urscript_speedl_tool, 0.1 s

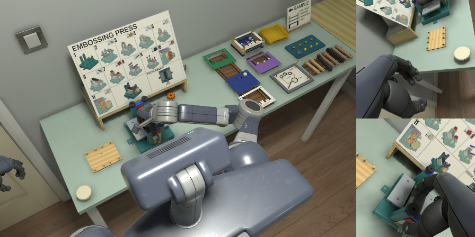R -114 979 669, 0 100 0, -59 0 81, 50, tips 15 14 125, 24 80 125, 6 79 126, -10 40 65, -22 40 59. L -522 922 424, 0 100 0, -48 0 -88, 33, tips 15 -23 124, 24 -71 126, 6 -71 126, -10 -40 66, -22 -39 59. Base. Camera 1124, 0 81 59, 100 0 0

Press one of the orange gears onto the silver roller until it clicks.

speedl(in_tool([-0.026, 0.017, -0.059, 0.01, -0.01, 0.18]), a=5) # right
rq_move(122) # right
set_thumb([0.000, 0.000, 0.000]) # right
set_index([0.000, 0.000, 0.000]) # right
set_middle([0.000, 0.000, 0.000]) # right
set_ring([0.000, 0.000, 0.000]) # right
set_little([0.000, 0.000, 0.000]) # right
speedl(in_tool([0.000, 0.000, 0.000, 0.00, 0.00, 0.00]), a=5) # left
rq_move(166) # left
set_thumb([0.000, 0.000, 0.000]) # left
set_index([0.000, 0.000, 0.000]) # left
set_middle([0.000, 0.000, 0.000]) # left
set_ring([0.000, 0.000, 0.000]) # left
set_little([0.000, 0.000, 0.000]) # left
set_base([0.000, 0.000, 0.00])
